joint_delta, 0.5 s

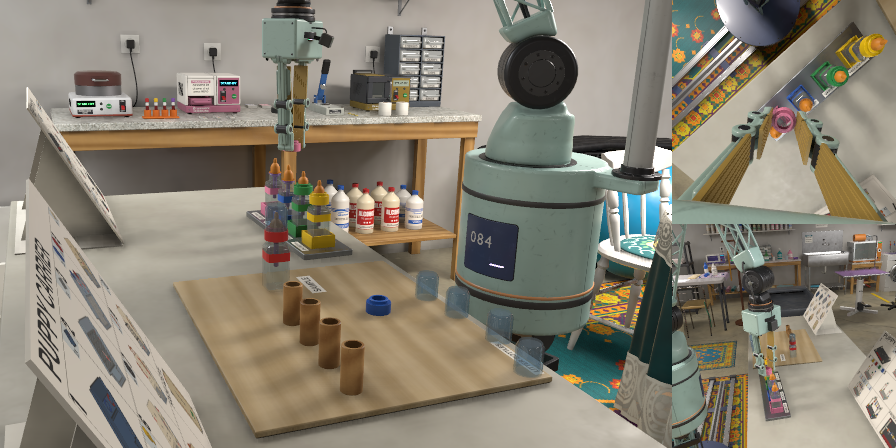R joints 48 20 136 3 24 -163, 365 -359 188, 1 2 -100, 92 38 2, 37. Torso joints 154. Base. Camera 1316 835 418, -65 -71 -26, -75 67 3

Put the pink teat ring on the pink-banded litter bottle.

R505507496464494507497 B500500500
